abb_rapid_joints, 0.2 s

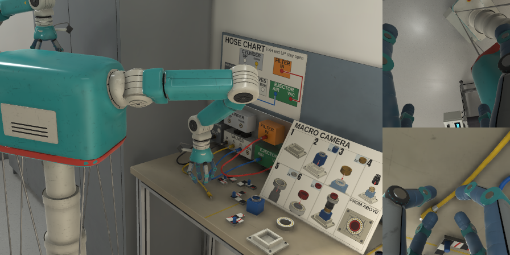R joints 54 93 -98 130 62 -54 112, 247 -432 44, -4 -7 -100, 60 -80 4, 34, tips 0 -24 123, 23 0 123, 0 24 123, -24 0 123. L joints 100 63 -46 133 -50 102 11, 239 179 428, 0 0 -100, 0 -100 0, 126, tips 0 73 123, 73 0 123, 0 -73 123, -73 0 123. Torso joints 554. Camera -1181 -843 835, 88 28 -37, 32 -95 3
T_ROB_R: MoveAbsJ [54.0,92.6,-97.9,129.5,62.4,-54.4,111.7], vmax, fine, tool0;
T_ROB_R: g_MoveTo 34.2;
T_ROB_R: Set_thumb [0.0,-23.9,122.8];
T_ROB_R: Set_index [23.4,0.0,122.9];
T_ROB_R: Set_middle [0.0,23.7,122.9];
T_ROB_R: Set_ring [-24.0,0.0,122.9];
T_ROB_L: MoveAbsJ [99.7,62.6,-45.8,132.8,-49.8,102.1,11.0], vmax, fine, tool0;
T_ROB_L: g_MoveTo 126.1;
T_ROB_L: Set_thumb [0.0,72.7,123.1];
T_ROB_L: Set_index [72.8,0.0,123.1];
T_ROB_L: Set_middle [0.0,-72.8,123.1];
T_ROB_L: Set_ring [-72.8,0.0,123.1];
Set_torso [554.4];

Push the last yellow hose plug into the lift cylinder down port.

T_ROB_R: MoveAbsJ [52.3,94.7,-96.2,129.8,64.4,-55.7,126.3], vmax, fine, tool0;
T_ROB_R: g_MoveTo 34.6;
T_ROB_R: Set_thumb [0.0,-23.7,122.2];
T_ROB_R: Set_index [23.4,0.0,122.7];
T_ROB_R: Set_middle [0.0,23.9,123.0];
T_ROB_R: Set_ring [-24.2,0.0,122.9];
